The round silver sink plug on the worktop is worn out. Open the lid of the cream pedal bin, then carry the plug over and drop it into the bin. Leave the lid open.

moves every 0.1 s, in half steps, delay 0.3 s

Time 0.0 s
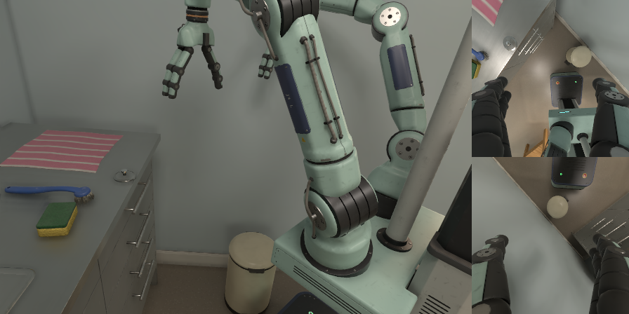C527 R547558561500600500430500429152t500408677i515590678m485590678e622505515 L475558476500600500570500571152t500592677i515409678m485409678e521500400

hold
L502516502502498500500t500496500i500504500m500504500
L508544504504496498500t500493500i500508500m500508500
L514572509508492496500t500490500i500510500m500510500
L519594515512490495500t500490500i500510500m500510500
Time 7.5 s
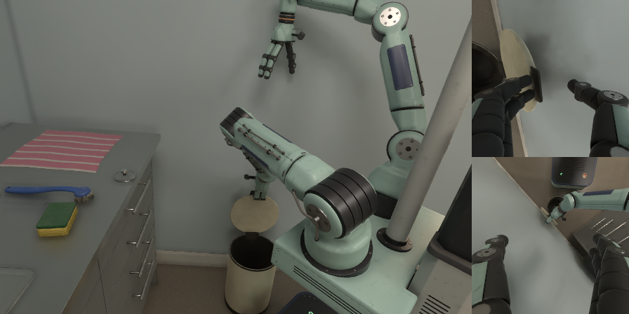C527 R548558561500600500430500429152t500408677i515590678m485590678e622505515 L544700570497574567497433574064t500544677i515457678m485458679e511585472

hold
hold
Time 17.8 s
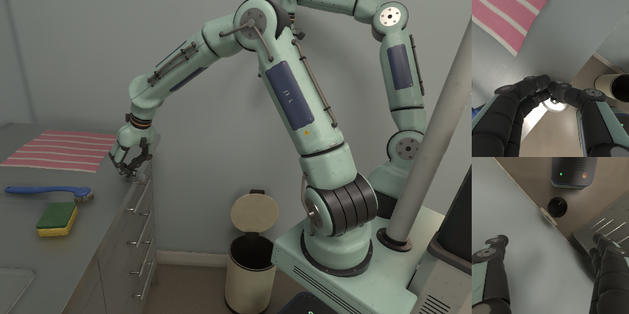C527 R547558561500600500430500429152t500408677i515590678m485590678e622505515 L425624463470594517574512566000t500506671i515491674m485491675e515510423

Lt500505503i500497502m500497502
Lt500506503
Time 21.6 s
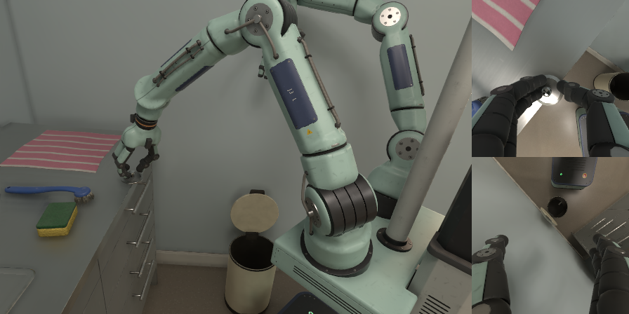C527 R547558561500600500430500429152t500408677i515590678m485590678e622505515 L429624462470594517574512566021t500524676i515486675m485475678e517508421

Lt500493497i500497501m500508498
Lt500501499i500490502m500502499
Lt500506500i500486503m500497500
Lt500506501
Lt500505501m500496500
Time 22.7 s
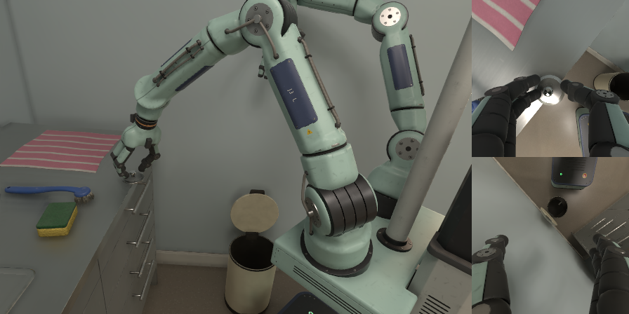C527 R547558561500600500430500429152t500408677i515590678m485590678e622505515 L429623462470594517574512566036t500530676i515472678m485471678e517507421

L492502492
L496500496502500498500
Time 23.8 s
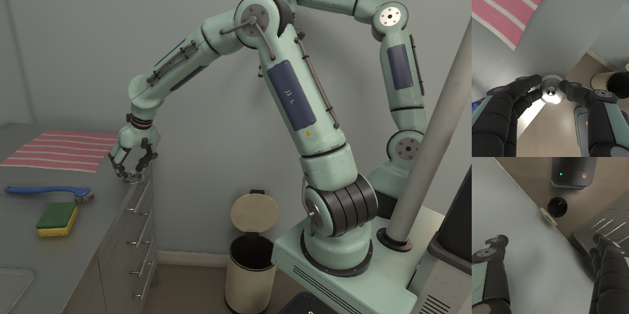C527 R547558561500600500430500429152t500408677i515590678m485590678e622505515 L428623461473594519575509566025t500525676i515478678m485477678e515508418

Lt500499499i500502499m500502499
Lt500495498i500503498m500504498
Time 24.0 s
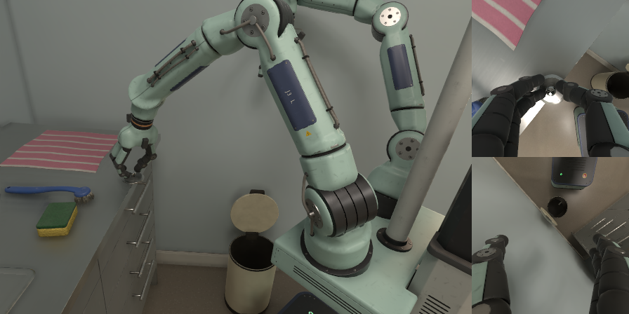C527 R547558561500600500430500429152t500408677i515590678m485590678e622505515 L428623461473594519575509566016t500520676i515481678m485481678e515508418

Lt500495498i500503498m500505498
Lt500494498i500503499m500506498
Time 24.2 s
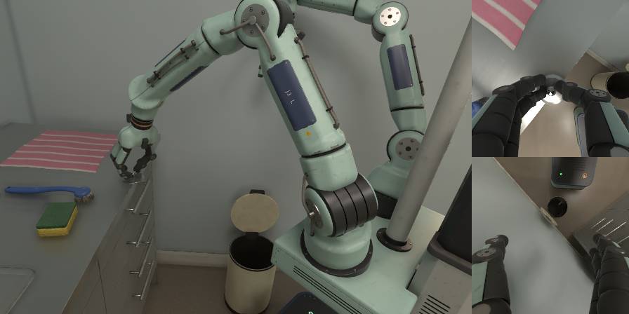C527 R547558561500600500430500429152t500408677i515590678m485590678e622505515 L428623461473594519575509566014t500519677i515484678m485482679e515508418

hold
hold
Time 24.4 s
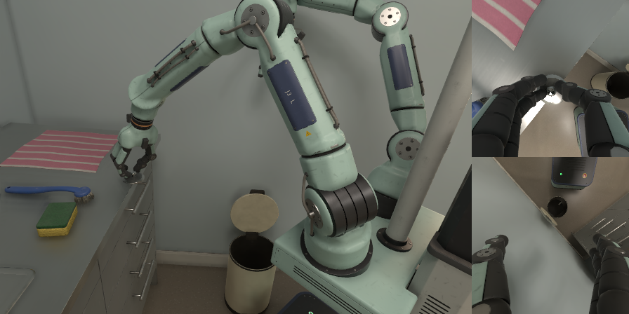C527 R547558561500600500430500429152t500408677i515590678m485590678e622505515 L428623461473594519575509566012t500518676i515486677m485482678e515508418

L500496500i500501500
L498490500
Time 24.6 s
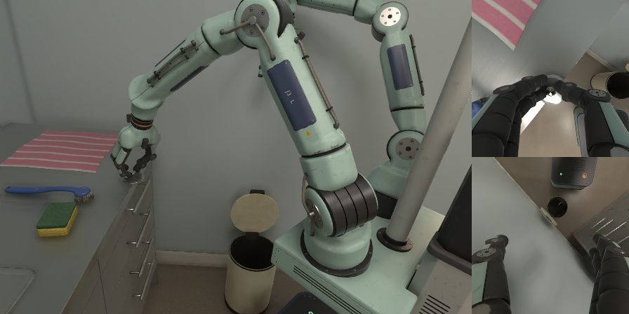C527 R547558561500600500430500429152t500408677i515590678m485590678e622505515 L428623461473594519575509566011t500518676i515487676m485482678e515508418

L492480500
L488472501
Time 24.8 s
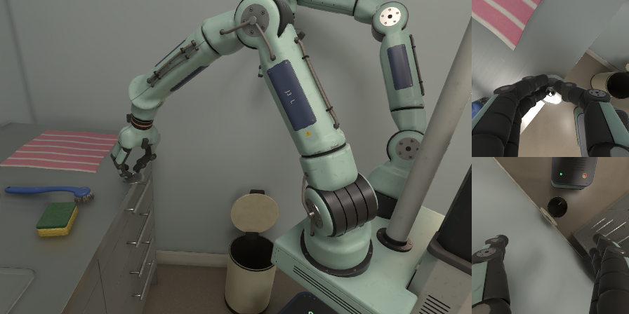C527 R547558561500600500430500429152t500408677i515590678m485590678e622505515 L428623461473594519575509566010t500518676i515487676m485482678e515508418

L488472501
L490476498
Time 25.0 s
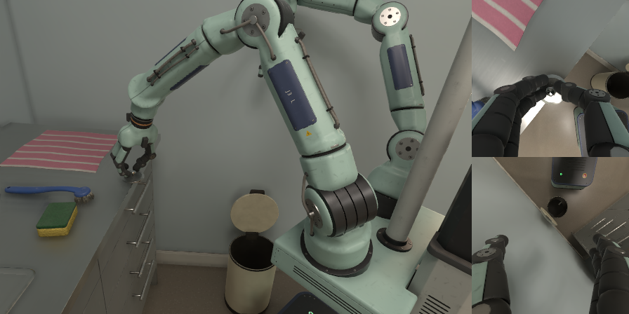C527 R547558561500600500430500429152t500408677i515590678m485590678e622505515 L428621461473594519575508566010t500517676i515488676m485482678e515507418

L492486498
hold
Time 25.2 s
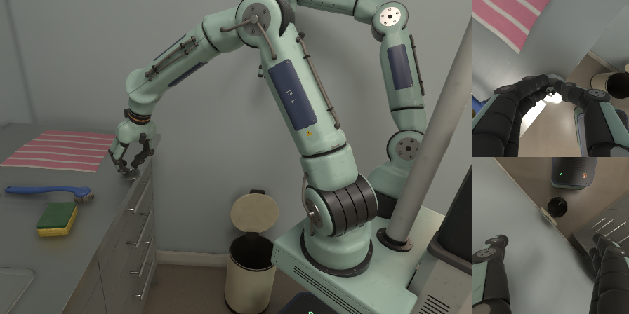C527 R547558561500600500430500429152t500408677i515590678m485590678e622505515 L426618461473594519575509566010t500517676i515488676m485482678e515507417

L500500500
hold
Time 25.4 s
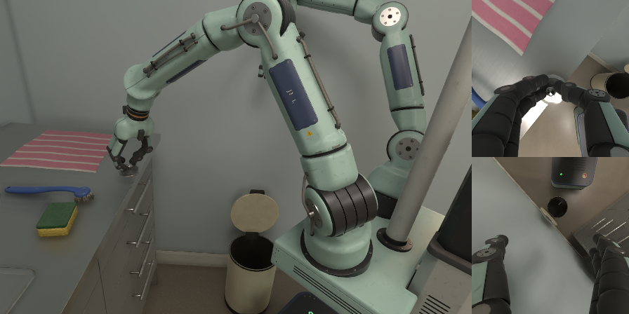C527 R547558561500600500430500429152t500408677i515590678m485590678e622505515 L425616461473594519575508566010t500517676i515488676m485482678e516507417

L502494500
L504474500500502500500
L512454503
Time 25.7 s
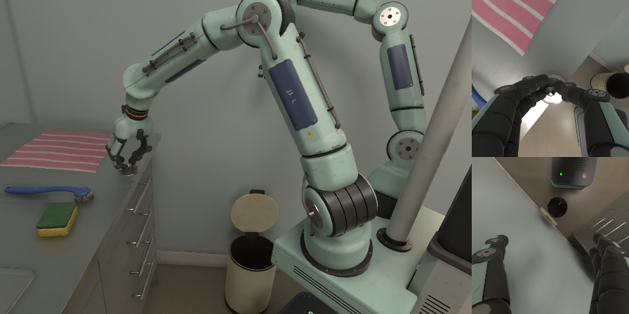C527 R547558561500600500430500429152t500408677i515590678m485590678e622505515 L425616461473594519575508566010t500517676i515488676m485482678e516507417

L545450518500506500500
L580462533500510500500
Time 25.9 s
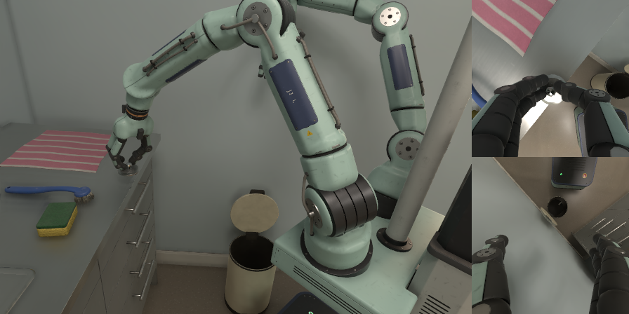C527 R547558561500600500430500429152t500408677i515590678m485590678e622505515 L426615461473594519575508566010t500517676i515488676m485482678e516506416

L598490542500510500500i500501500m500508498
L598518544500510500500t500494498i500502499m500509497
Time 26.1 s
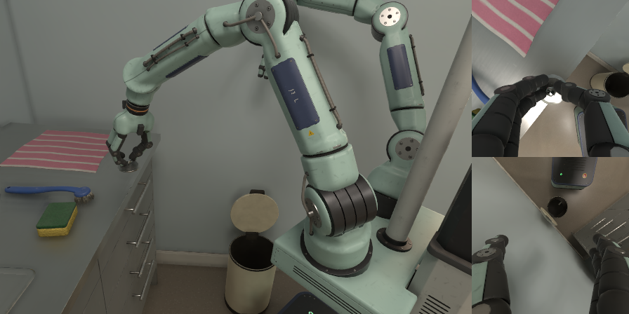C527 R547558561500600500430500429152t500408677i515590678m485590678e622505515 L427610461473594519576508565010t500517676i515488676m485482678e520503414

L592542544500510500500
L586554544500510500500
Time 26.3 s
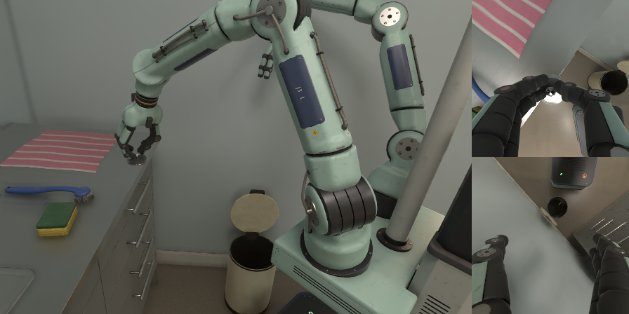C527 R547558561500600500430500429152t500408677i515590678m485590678e622505515 L437607465473594521578508562010t500517676i515488676m485482678e526500413

L582564542500510500500
L578572541500512500500
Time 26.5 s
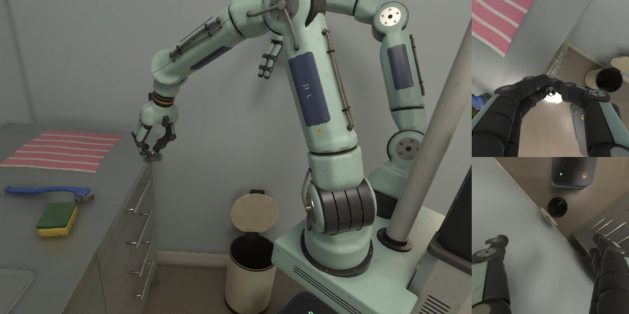C527 R548558561500600500430500429152t500408677i515590678m485590678e622505515 L447610470474594522581509559009t500517676i515489676m485482678e530499414

L572576539502512500500
L568578537502510500500t500492498i500502500m500510497
